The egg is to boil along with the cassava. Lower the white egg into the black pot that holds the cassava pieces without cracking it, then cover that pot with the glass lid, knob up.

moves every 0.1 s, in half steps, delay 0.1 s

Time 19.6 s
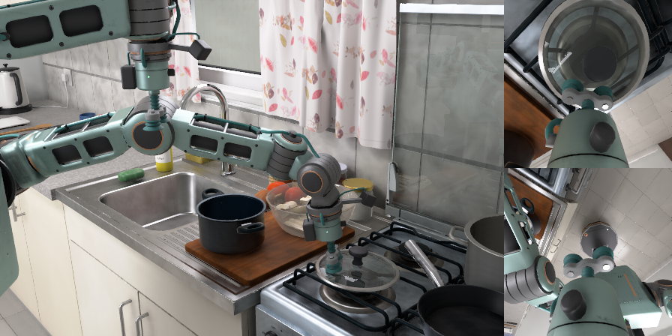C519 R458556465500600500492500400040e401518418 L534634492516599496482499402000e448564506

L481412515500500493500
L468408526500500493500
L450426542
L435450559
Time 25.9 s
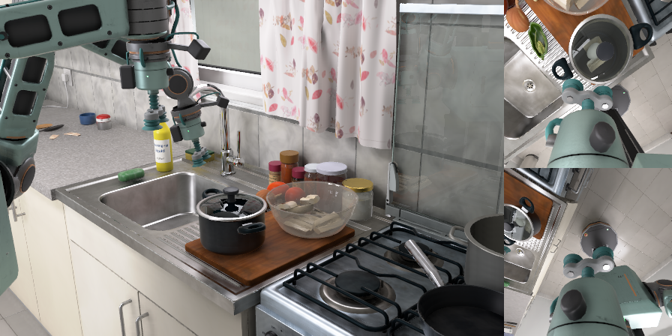C519 R457556465500600500492500400040e401518418 L465598555523597495482500402040e398510514

L496478509
L498492503
hold
hold
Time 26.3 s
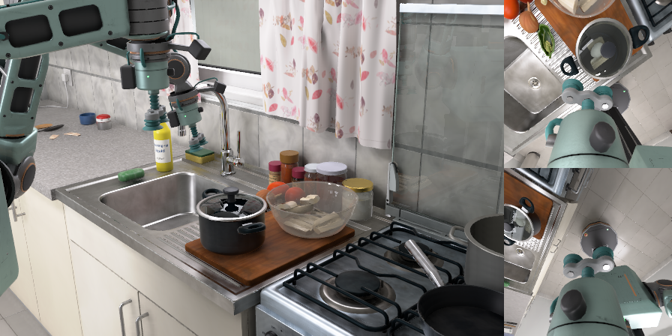C519 R458556465500600500492500400040e401518418 L464594557523597495482500402040e396509515

hold
hold
hold
hold
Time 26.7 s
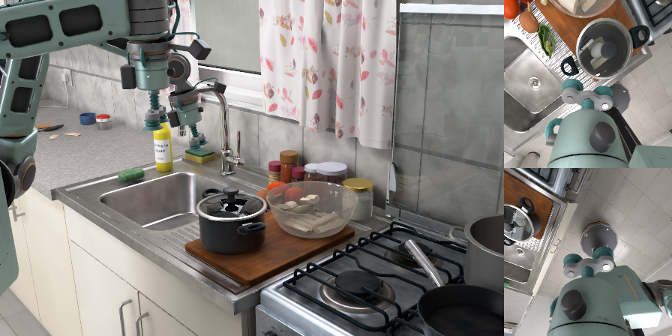C519 R458556465500600500492500400040e401518418 L464594557523597495482500402040e397509515

hold
hold
hold
hold
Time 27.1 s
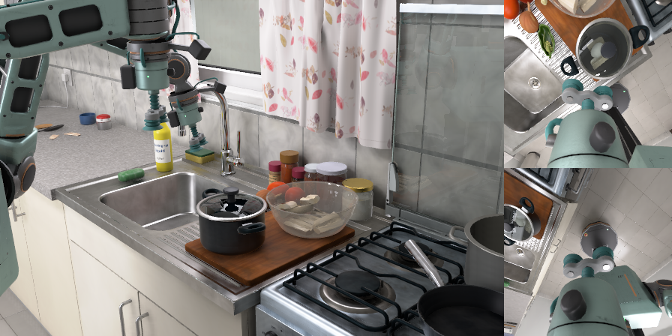C519 R458556465500600500492500400040e401518418 L464594557523597495482500402040e397509515

done
